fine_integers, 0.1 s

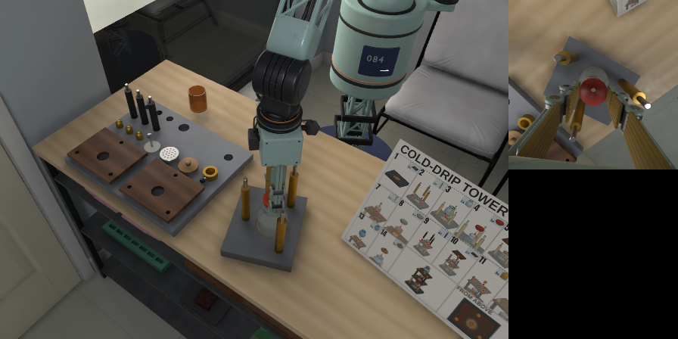R 829 -336 970, 0 0 -100, 98 18 0, 52. Base. Camera 1479 -336 1774, -67 -5 -74, -8 100 1
82933,-33642,96965,20115,24110,3,5226,0,0,0

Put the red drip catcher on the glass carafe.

82941,-33741,96765,20120,24108,7,4133,12,10,-1
